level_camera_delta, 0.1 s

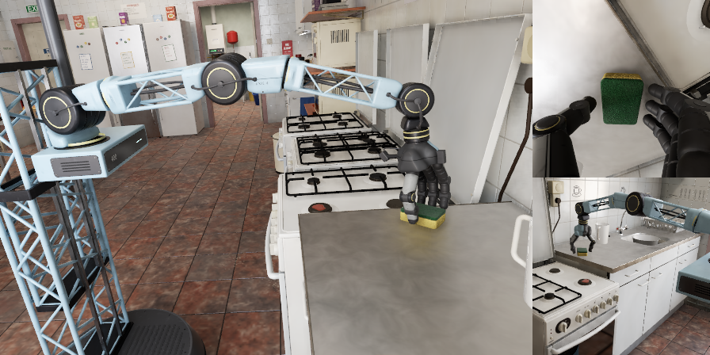R 371 429 867, 11 99 -10, 72 -1 69, 85, tips 0 -55 176, 30 53 178, 0 53 178, -30 53 178. Camera 467, -3 34 94, 100 8 0

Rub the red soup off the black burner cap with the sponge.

R500500500500500500492t500505500i500495500m500495500r500495500
